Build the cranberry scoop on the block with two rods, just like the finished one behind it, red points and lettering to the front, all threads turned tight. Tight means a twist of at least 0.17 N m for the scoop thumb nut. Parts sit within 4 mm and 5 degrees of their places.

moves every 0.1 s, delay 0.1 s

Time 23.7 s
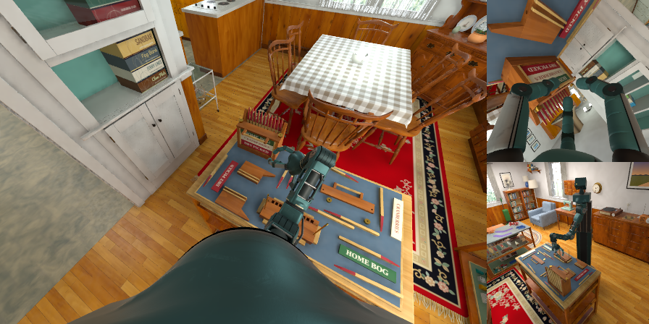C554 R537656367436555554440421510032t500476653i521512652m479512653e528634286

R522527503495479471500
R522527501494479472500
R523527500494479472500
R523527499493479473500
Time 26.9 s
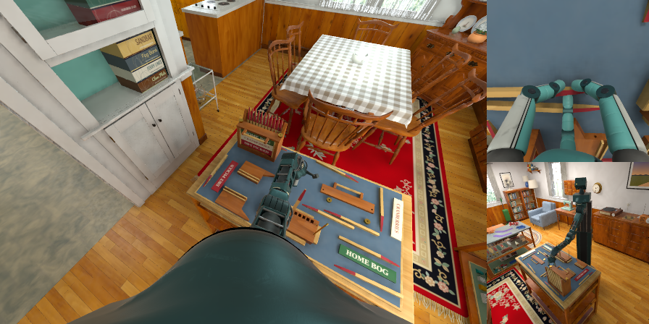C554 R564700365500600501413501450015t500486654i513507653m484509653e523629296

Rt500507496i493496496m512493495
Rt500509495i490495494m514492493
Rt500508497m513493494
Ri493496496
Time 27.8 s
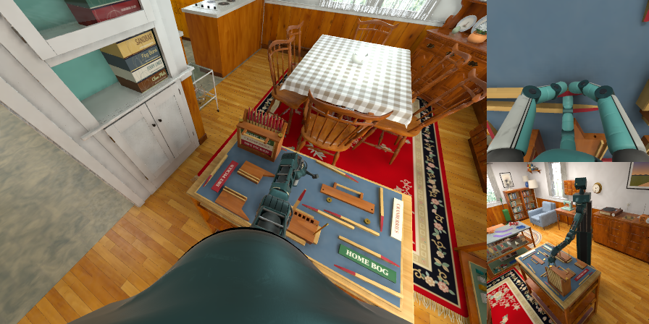C554 R564700364500600501413501450009t500490651i509505650m485509653e523629296

R500483499500502501500i494499498m514493493
R500473498503507504500i495500498
R499468494506513507500t500506497i494497497
R499466490508519511500
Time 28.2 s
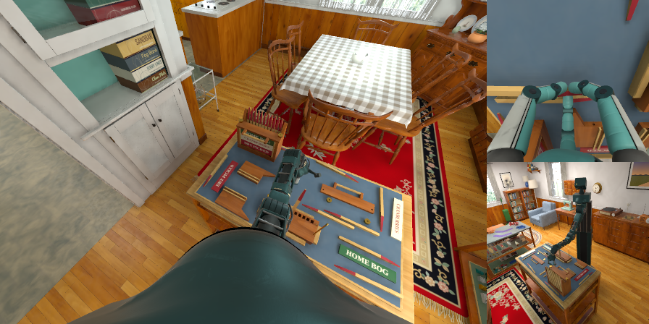C554 R563690363495600506409498459009t500490651i509505650m485509653e523632293

R500466488510523514500
R501469486511524515500
R502471485512524516500
R504474484512523517500
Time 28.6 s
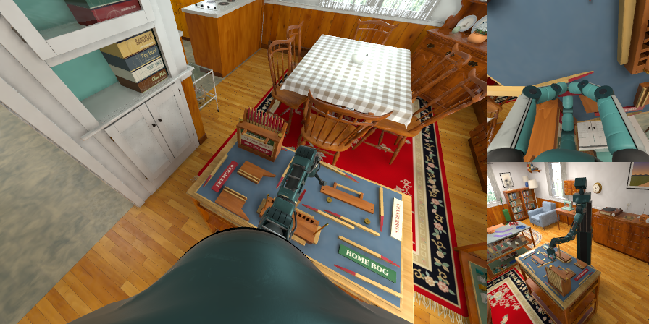C554 R563676358479594527402481491009t500490651i509505650m485509653e525635286

R506476484512523518500
R508478483512522518500
R509480483512522518500
R509481483513522518500
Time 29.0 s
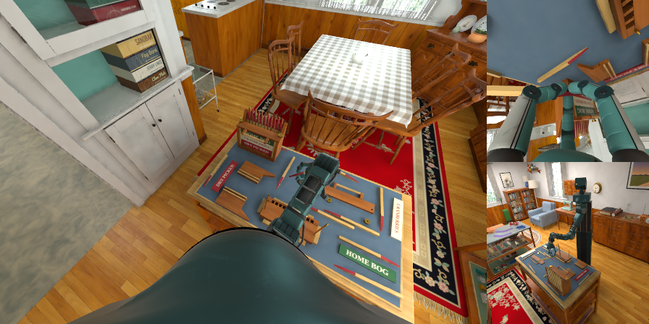C554 R566666352470580552412455517009t500490651i509505650m485509653e529638278

R510481483513521518500
R511481483512521518500
R512481484512521518500
R513481486513521519500
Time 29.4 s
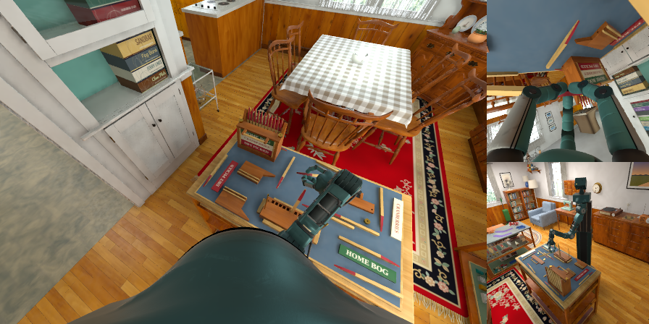C554 R571657345472559576437429531009t500490651i509505650m485509653e531641270

R512482486513521519500
R511482485513521519500
R508483484513521519500
R504484481513520519500
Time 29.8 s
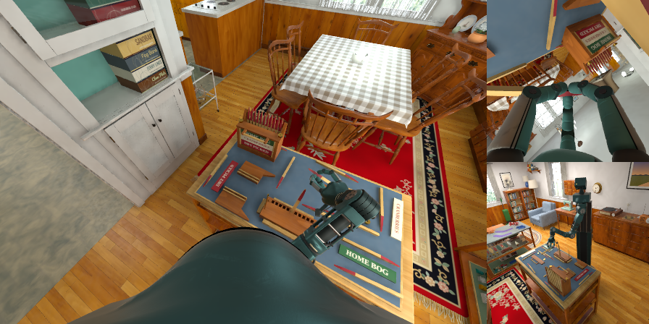C554 R576648339486536592470410530009t500490651i509505650m485509653e529643262

R500486479513520519500
R495489477513520519500
R491491476513520519500
R488493474514521519500
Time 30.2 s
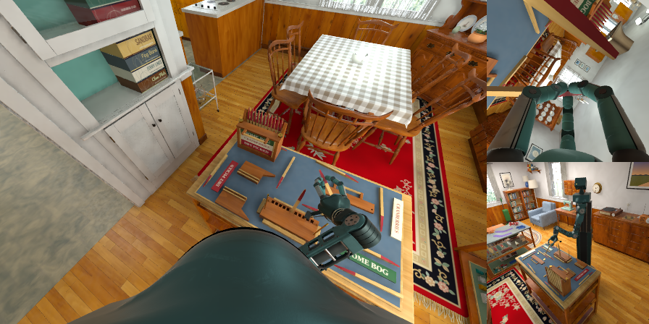C554 R575643329508516598505401516009t500490651i509505650m485509653e518648252

R486494473514521519500
R483494472514520519500
R481494473513519519500
R480496475513519519500
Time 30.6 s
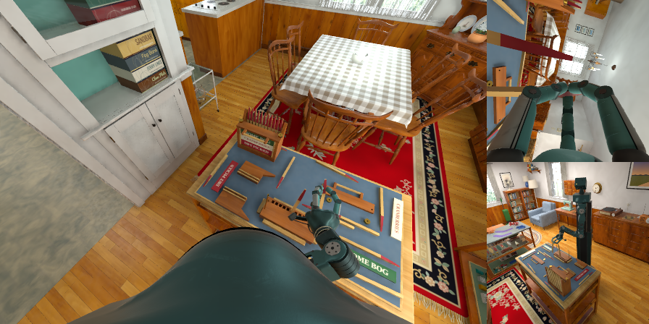C554 R569640317535503594534407490009t500490651i509505650m485509653e498650244

R481499480512518518500
R484507495509512513500
R487514508505506506500
R492515511502502502500
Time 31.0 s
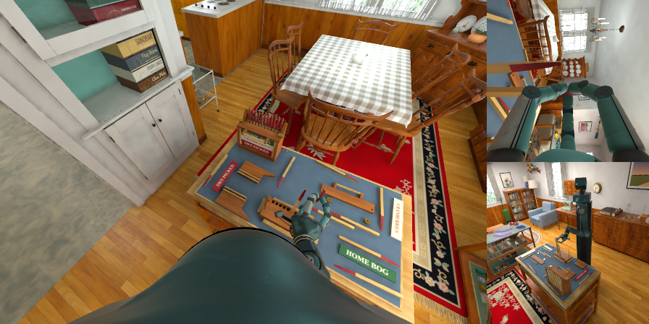C554 R562642314552499585548417470009t500490651i509505650m485509653e482648238

R496510508
R498505504
hold
hold
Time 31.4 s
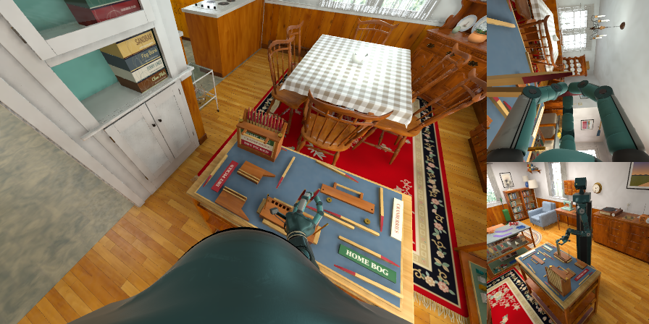C554 R561645316553499585548418470009t500490651i509505650m485509653e480647236

R500500501
hold
hold
R500503500499501501500
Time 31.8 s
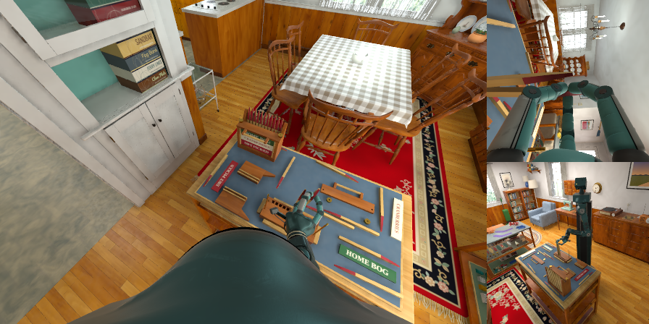C554 R561645316553499585548418470009t500490651i509505650m485509653e481648236

R500505500498502502500
R500505501497503502500
R500504501
R500503501499501501500
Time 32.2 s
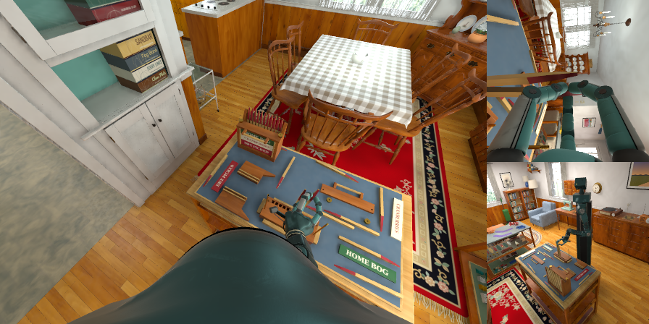C554 R561647316555503583549418471009t500490651i509505650m485509653e481647235

R500501500
hold
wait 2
R499502500
R499505501500501499500
